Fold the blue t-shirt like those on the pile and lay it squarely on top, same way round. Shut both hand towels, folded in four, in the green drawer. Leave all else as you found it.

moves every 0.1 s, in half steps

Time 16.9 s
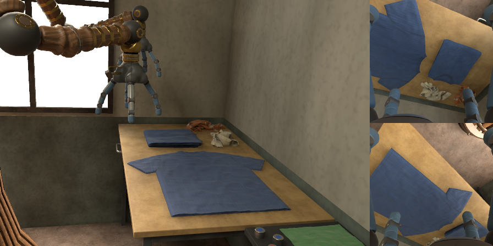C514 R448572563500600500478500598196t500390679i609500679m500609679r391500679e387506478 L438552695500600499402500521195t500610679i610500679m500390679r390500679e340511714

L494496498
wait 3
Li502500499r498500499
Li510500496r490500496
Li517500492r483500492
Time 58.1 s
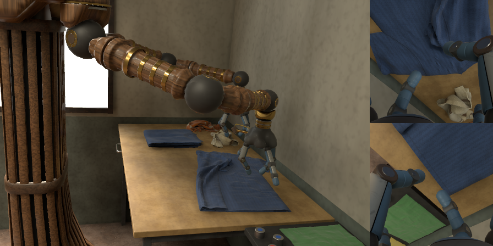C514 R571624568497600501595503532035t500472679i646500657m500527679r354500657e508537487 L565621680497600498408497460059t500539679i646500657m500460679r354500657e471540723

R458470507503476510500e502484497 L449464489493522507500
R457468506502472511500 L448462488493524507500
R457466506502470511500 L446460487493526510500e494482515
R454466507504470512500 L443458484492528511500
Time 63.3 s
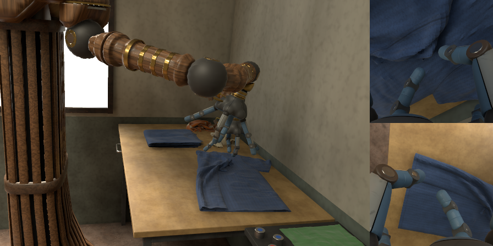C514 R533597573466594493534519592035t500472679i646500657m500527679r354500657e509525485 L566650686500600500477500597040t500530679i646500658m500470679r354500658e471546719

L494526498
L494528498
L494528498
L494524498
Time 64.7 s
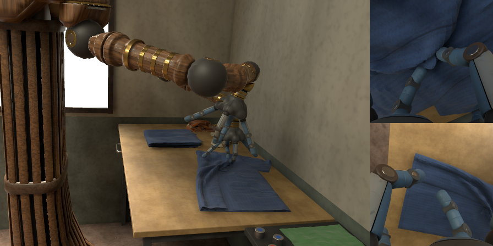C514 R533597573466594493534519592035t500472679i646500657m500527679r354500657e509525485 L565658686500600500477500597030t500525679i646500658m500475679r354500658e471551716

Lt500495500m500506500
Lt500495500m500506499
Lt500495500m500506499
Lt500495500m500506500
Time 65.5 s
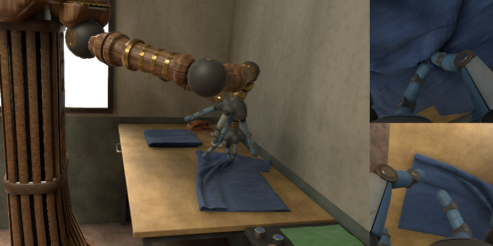C514 R533597573466594493534519592035t500472679i646500657m500527679r354500657e509525485 L565658686500600500477500597006t500513679i646500658m500487679r354500658e471551716

Lt500495500m500506500
Lt500494500m500508501
Lt500493499m500509500
Lt500492500
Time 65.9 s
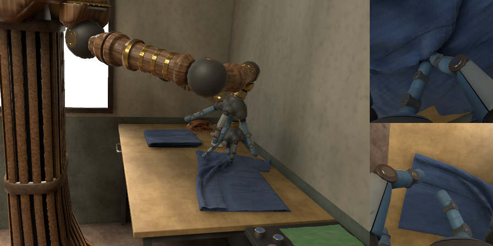C514 R533597573466594493534519592035t500472679i646500657m500527679r354500657e509525485 L565658686500600500477500597000t500510681i646500658m500490684r354500658e471551716

Lt500488495m500517492
Lt500477485i496500503m500537478r504500503
Lt500467474i493500506m500554460r507500506
Lt500463471i492500507m500557455r508500507
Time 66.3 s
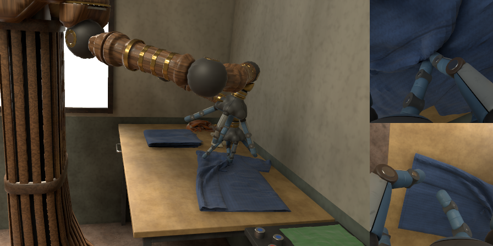C514 R533597573466594493534519592035t500472679i646500657m500527679r354500657e509525485 L565658686500600500477500597000t500510682i644500660m500491683r356500660e471551716

Li492500506r508500506
Li492500506r508500506
Li492500506r508500506
Li492500505r508500505
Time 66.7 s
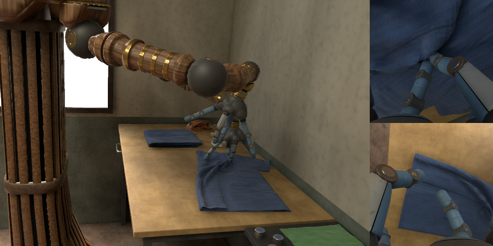C514 R533597573466594493534519592035t500472679i646500657m500527679r354500657e509525485 L565658686500600500477500597000t500510682i633500668m500492683r367500668e471551716

Li492500505r508500505
Li496500502r504500502
Li495500503r505500503
Li495500503r505500503
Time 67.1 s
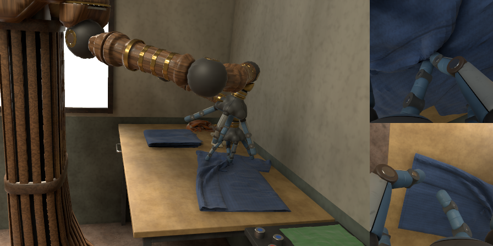C514 R533597573466594493534519592035t500472679i646500657m500527679r354500657e509525485 L565658686500600500477500597000t500510682i625500673m500492683r375500673e471551716

Li495500503r505500503
hold
hold
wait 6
L496484499
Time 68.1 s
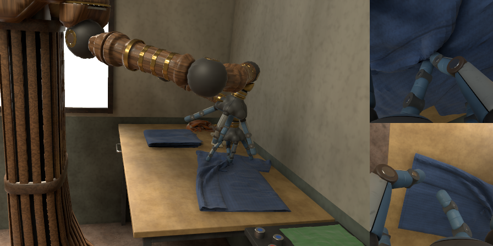C514 R533597573466594493534519592035t500472679i646500657m500527679r354500657e509525485 L565658686500600500477500597000t500510682i621500675m500492683r378500675e471551716

L494470498
L493462500e507478507
L491460499
L490458498
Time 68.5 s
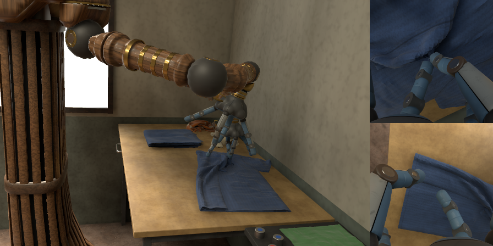C514 R533597573466594493534519592035t500472679i646500657m500527679r354500657e509525485 L564651686501600500477500597000t500510682i621500675m500492683r379500675e470547720

L485458497
L486456500
L484456499
L480458498
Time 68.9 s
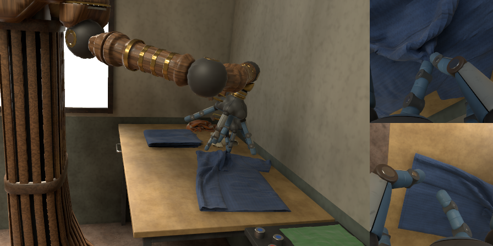C514 R533597573466594493534519592035t500472679i646500657m500527679r354500657e509525485 L562642685501600500477500597000t500510682i621500675m500492683r379500675e468543725

L478458497
L475460497e497478515
L474462499500500503500
L475464497
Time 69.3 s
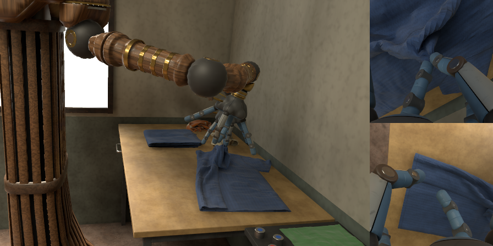C514 R533597573466594493534519592035t500472679i646500657m500527679r354500657e509525485 L557634684500600500477500597000t500510682i621500675m500492683r379500675e465538730

L475466497
L472470498
L475476497
L486486500
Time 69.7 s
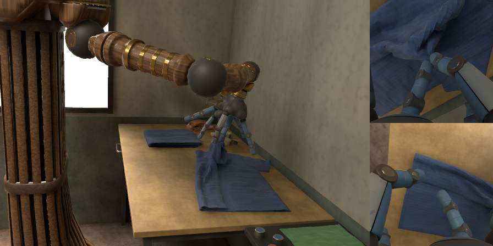C514 R533597573466594493534519592035t500472679i646500657m500527679r354500657e509525485 L551627684500600500477500597000t500510682i621500675m500492683r379500675e462536735

L494494501
hold
hold
hold
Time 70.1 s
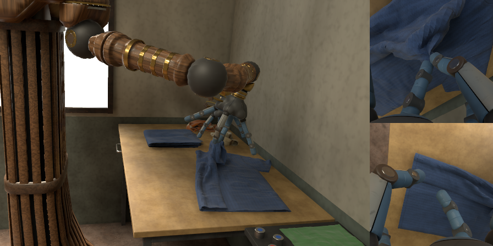C514 R533597573466594493534520592035t500472679i646500657m500527679r354500657e509525485 L551627684500600500477500597000t500510682i621500675m500492683r379500675e462536735

hold
L484486499
L471474497
L466468496
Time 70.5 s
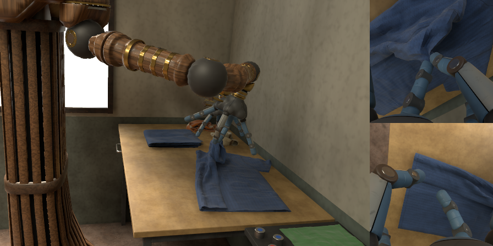C514 R533597573466594493534519592035t500472679i646500657m500527679r354500657e509525485 L548624684500600500478499597000t500510682i621500675m500492683r379500675e460535737

L463468496e486486517
L462470495e486484517
L461472497e487486515
L459474496e484490516
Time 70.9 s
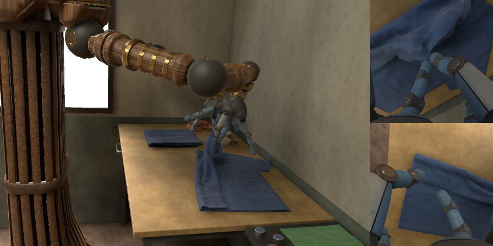C514 R533597573466594493534519592035t500472679i646500657m500527679r354500657e509525485 L540618683500600501477500597000t500510682i621500675m500492683r379500675e455531742

L456476496e481494516
L455478495e481494516
L455480495e482494515
L452484496e480496515
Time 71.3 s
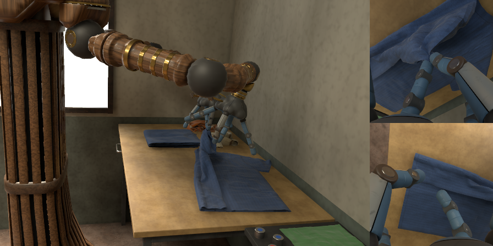C514 R533597573466594493534519592035t500472679i646500657m500527679r354500657e509526485 L531613682500600500477500597000t500510682i621500675m500492683r379500675e450529747

L452488496e476498517
L449494496e477502516
L449500496e474506516
L446504497e476506513
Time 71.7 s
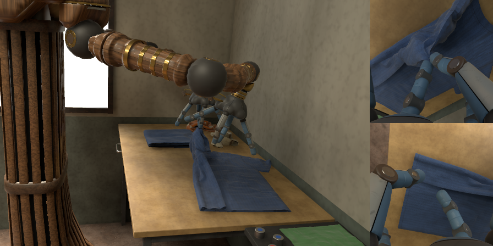C514 R533597573466594493534519592035t500472679i646500657m500527679r354500657e509526485 L522612681500600500477500597000t500510682i621500675m500492683r379500675e443529751

L443506497e472506515
L441508498e470508515
L439512496e467512516
L439516496e469514513
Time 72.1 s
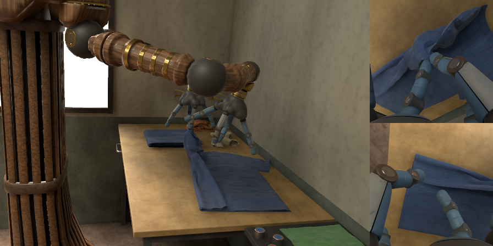C514 R533597573466594493534519592035t500472679i646500657m500527679r354500657e509525485 L508614680500600500477500597000t500510682i621500675m500492683r379500675e436530755

L442516496e469512513
L442518496e470512511
L443520497e470512511
L443522497
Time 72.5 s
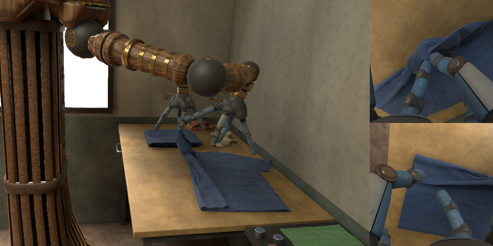C514 R533597573466594493534519592035t500472679i646500657m500527679r354500657e509526485 L495619680500600500477500597000t500510682i621500675m500492683r379500675e428533758

L448520498
L452520496
L453522494
L455526495
